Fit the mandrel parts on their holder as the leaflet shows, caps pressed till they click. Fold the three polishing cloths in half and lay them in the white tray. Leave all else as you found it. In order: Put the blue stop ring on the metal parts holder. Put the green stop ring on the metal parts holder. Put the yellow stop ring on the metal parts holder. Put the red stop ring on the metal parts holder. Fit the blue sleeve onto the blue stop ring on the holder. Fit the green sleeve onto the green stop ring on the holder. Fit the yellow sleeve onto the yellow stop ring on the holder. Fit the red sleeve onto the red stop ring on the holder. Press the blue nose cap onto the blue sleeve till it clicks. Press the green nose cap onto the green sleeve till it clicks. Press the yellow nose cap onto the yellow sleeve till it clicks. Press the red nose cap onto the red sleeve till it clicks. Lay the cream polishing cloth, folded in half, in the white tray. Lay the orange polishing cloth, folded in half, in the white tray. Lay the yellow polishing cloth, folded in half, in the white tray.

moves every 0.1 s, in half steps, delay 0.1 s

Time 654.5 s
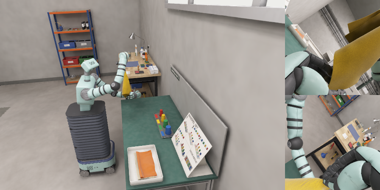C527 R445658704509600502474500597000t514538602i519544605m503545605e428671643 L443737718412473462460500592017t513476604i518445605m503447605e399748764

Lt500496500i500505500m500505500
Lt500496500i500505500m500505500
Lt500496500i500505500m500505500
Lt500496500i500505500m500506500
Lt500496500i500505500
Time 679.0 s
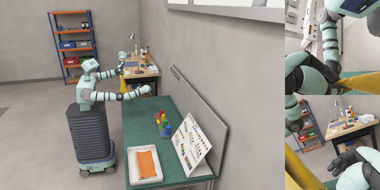C527 R466717718411541521523500597036t513516604i518564605m503564605e432710663 L435673732532592478556500583000t513468605i518458605m503459606e414690793

hold
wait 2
R490498499t500503500i500497500m500498500
R485498501i500498500m500499500
R480500504499498502500t500508499i500495499m500498500
R477502505501496503500t499500500i500499500
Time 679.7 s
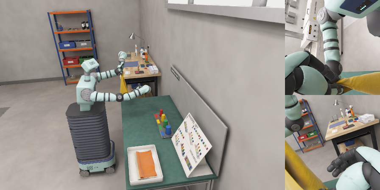C527 R465717718411541521523500597033t513517604i518562605m503563605e432712662 L435673732532592478556500583000t513468605i518458605m503459606e414690793

R475502507501496503500t500505499i500496500m500498500
R470504507499496502500t500498500i500500501
R470504507500496500500t501503500i500499500
R470504507502496501500t500498501i500501500m500499500
R470504507501496503500
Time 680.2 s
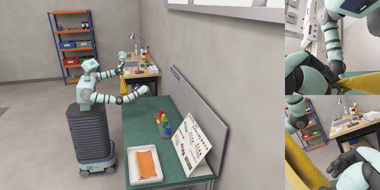C527 R459719720410540518520501598027t513521604i518559605m503561605e430720660 L435673732532592478556500583000t513468605i518458605m503459606e414690793

R470504507501494503500
R470504507501494503500t500499500
R471504505499494502500
R472506503499494502500
R472506503501494503500
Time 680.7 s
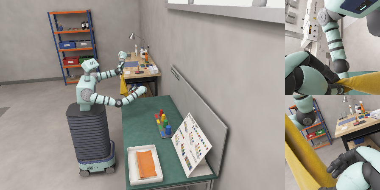C527 R452721722409538513515500599028t512519605i518560605m503560605e428726659 L435673732532592478556500583000t513468605i518458605m503459606e414690793

R472506501501494503500
R472506501499494502500
R474506502499494502500
R477504501
R483502501502496501500
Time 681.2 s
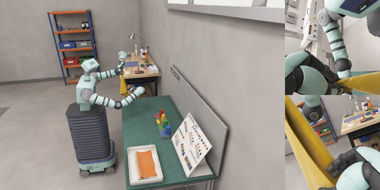C527 R445723723407537508509500600029t512519605i518560605m503560605e426731658 L435673732532592478556500583000t513468605i518458605m503459606e414690793

R487500500
hold
R496498499
hold
hold
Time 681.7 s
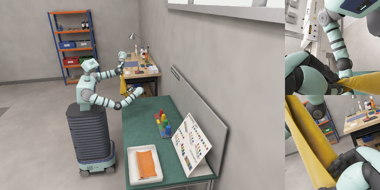C527 R443724723407536507507500600029t512519605i518560605m503560605e425733658 L435673732532592478556500583000t513468605i518458605m503459606e414690793

hold
hold
hold
R500498500
hold
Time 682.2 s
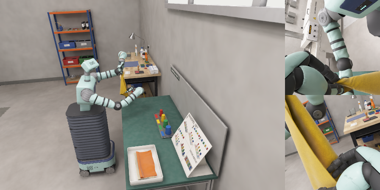C527 R443724723407536507507500600029t512519605i518560605m503560605e425733658 L435673732532592478556500583000t513468605i518458605m503459606e414690793

hold
R498496499
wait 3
Rt500503500i500497500m500498500
Rt500505500i500495500m500496500
Rt500505500i500495500
Rt500505500i500495500m500496500
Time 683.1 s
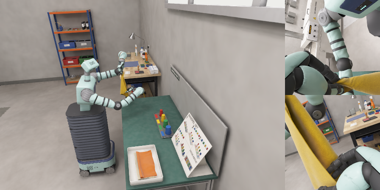C527 R443724723407536507507500600023t513522605i518557605m503558605e425732658 L435673732532592478556500583000t513468605i518458605m503459606e414690793

Rt500504500i500495500m500496500
Rt500504500i500495500m500496500
Rt500504500i500495500m500496500
Rt500505500i500495500m500496500
Rt500505500i500495500m500496500
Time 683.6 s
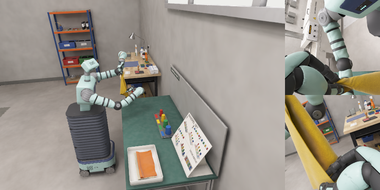C527 R443724723407536507507500600010t513528605i518550605m503552605e425732658 L435673732532592478556500583000t513468605i518458605m503459606e414690793

Rt500505500i500494500m500496500
Rt500505500i500494500m500496500
Rt500505500i500494499m500496500
Rt500506500i500493498m500495500
Rt500507499m500495500
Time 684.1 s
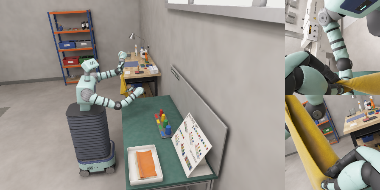C527 R443724723407536507507500600000t513533605i518544606m503546605e425732658 L435673732532592478556500583000t513468605i518458605m503459606e414690793

Rt500508499m500495500
Rt500504499i499498499m500495500
Rt501506499i499496499m500499500
Rt501512497i499492497m500497499
Rt502516495i499489496m501496498
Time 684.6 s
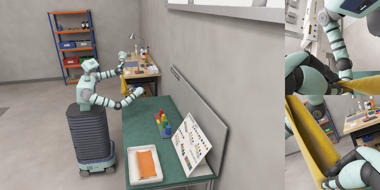C527 R443724723407536507507500600000t512534606i518544606m503542606e425732658 L435673732532592478556500583000t513468605i518458605m503459606e414690793

Rt502516495
Ri498489496
Rt502516495m500495497
hold
hold
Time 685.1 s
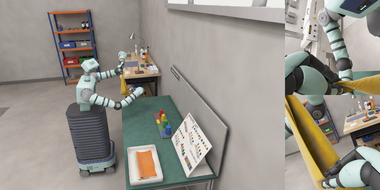C527 R443724723407536507507500600000t512535606i519541605m504542606e425732658 L435673732532592478556500583000t513468605i518458605m503459606e414690793

hold
hold
hold
hold
hold
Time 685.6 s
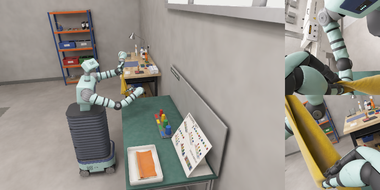C527 R443724723407536507507500600000t512535606i519541605m503542606e425732658 L435673732532592478556500583000t513468605i518458605m503459606e414690793

hold
hold
hold
hold
hold
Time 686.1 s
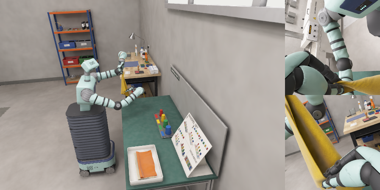C527 R443724723407536507507500600000t512535606i519541605m503542606e425732658 L435673732532592478556500583000t513468605i518458605m503459606e414690793

hold
hold
R499496496498502499500 L499498502500496500500
R502494492499504496500 L501498503500492500500
R506492489499508491500 L503498505500486500500
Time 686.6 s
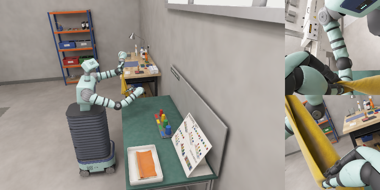C527 R443724723407537508508500600000t512535606i519541605m503542606e425732658 L435673732533592479554500584000t513468605i518458605m503459606e414691793

R506490487497512491500e498504493 L504498506499482502500
R507490483497514489500 L506498506501478503500
R510490482498514487500 L508498509501476503500
R512488483498514487500 L508498509501474503500
R512488483498514487500 L510498509502474501500
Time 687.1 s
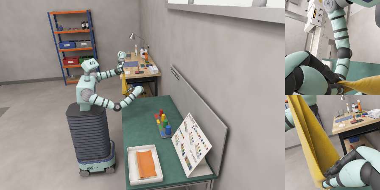C527 R447722719413547517520501598000t512535606i519541605m503542606e425734654 L438674734534593486537500593000t513468605i518458605m503459606e413691796

R510488482498514487500 L510500508500474500500
R510488482496514486500 L510500508499474502500e499506504
R509488484495516488500 L510500509501474503500e499504502
R509486484495516488500 L510500509501474503500
R509488484495514488500 L508502507499474502500
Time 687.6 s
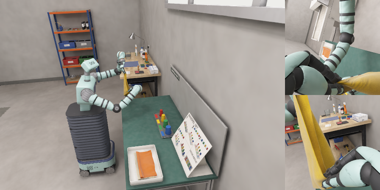C527 R450720715423558528534501594000t512535606i519541605m503542606e424734649 L442674737535594496513500599000t513468605i518458605m503459606e412691798

R511488485495514488500 L508502507499476502500
R511486485494516487500 L510502509499476502500
R509486484494516487500 L510502508500474500500
R509486484495514488500 L510502508500474500500
R509486484494514487500 L510502508499474502500
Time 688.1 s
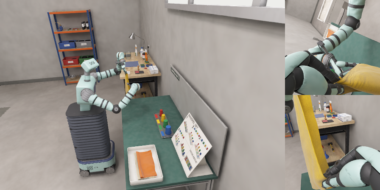C527 R454718711435568534548501588000t512535606i519541605m503542606e424734644 L445676740533594504488500599000t513468605i518458605m503459606e410690801

R509486486494514487500 L510504508499474502500
R508486488493516489500e501496496 L510506508499474502500e500504500
R511486487493516489500 L510504508499474502500
R511486487491514489500 L510504508499474502500
R508486488491514489500 L510506508499474502500
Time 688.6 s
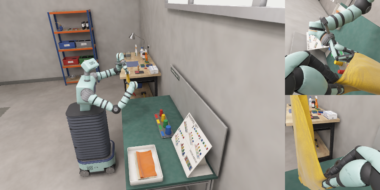C527 R458715707448577538560501580000t512535606i519541605m503542606e424732641 L449678742529595511464500593000t513467605i518458605m503459606e409690803

R508486488493516489500 L511506506499476502500
R508486488493516489500 L511506506499476502500
R508486488491514489500 L511506506499474502500
R510486489490514491500 L511508506497474501500
R509486490490516491500 L511508506498474499500
